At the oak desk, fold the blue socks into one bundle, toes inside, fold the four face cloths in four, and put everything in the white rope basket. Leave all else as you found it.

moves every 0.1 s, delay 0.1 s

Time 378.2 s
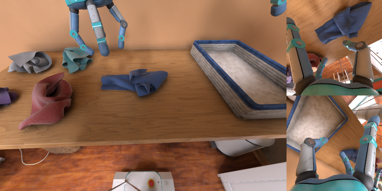C548 R562506304500600500400500500047t500470623i592500612m500530623r404500609e627466275 L475526317510599487595494529060t500536623i598500607m500464623r401500606e405484295 E500548

L500502498507512504500
L500501499506511504500
L500501499505508503500
L500500498503506502500
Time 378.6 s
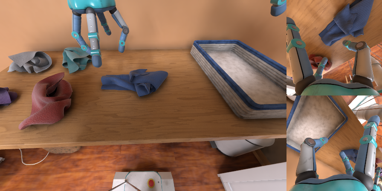C548 R563506304500600500400500500047t500470623i592500612m500530623r404500609e627466275 L475528317502600497599498511060t500536623i598500607m500464623r401500606e406482296 E500548

L500500499502503501500
L500499499
hold
hold
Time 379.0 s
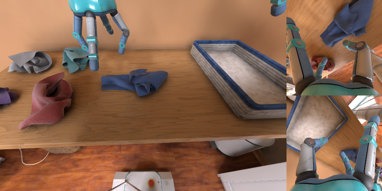C548 R563506304500600500400500500047t500470623i592500612m500530623r404500609e627466275 L475528317500600500600500505060t500536623i598500607m500464623r401500606e407482296 E500548

L498501500t500496500i498500502m500504500r502500502
L496504500t500489500m500511500
L494507501t500490498i498500502m500514497r503500503
L493509502t500498500m500502500r501500501
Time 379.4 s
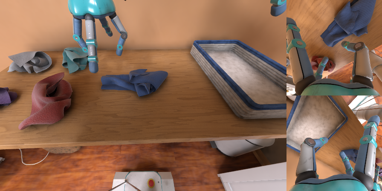C548 R562506304500600500400500500047t500470623i592500612m500530623r404500609e627466275 L474530317500600500600500505048t500530623i597500608m500469623r403500608e406482296 E500548

L492511502t500497500m500503500e494510495
L492513502t500485495i499500501m500519493r502500501
L492514502t500498500i500500499m500502501r500500499
L493514502t500492497i499500500m500512496r501500500
